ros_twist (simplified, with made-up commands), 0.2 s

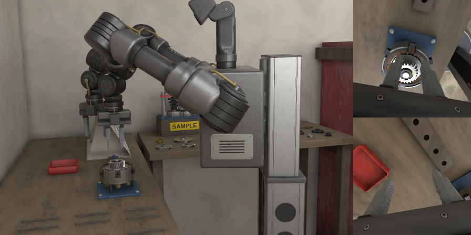R 535 -234 975, 0 0 -100, -98 18 0, 66. L 428 -79 967, 0 1 -100, -96 -28 0, 31. Base. Camera 113 1276 1293, 7 -98 -17, -100 -7 -3

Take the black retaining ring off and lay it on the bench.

right_twist: {linear: {x: -0.022, y: 0.020, z: 0.014}, angular: {x: 0.00, y: 0.00, z: 0.71}}
right_gripper: {position: 0.066}
left_twist: {linear: {x: -0.002, y: -0.009, z: 0.000}, angular: {x: -0.02, y: 0.03, z: -0.02}}
left_gripper: {position: 0.031}
cmd_vel: {linear: {x: 0.000, y: 0.000}, angular: {z: 0.00}}
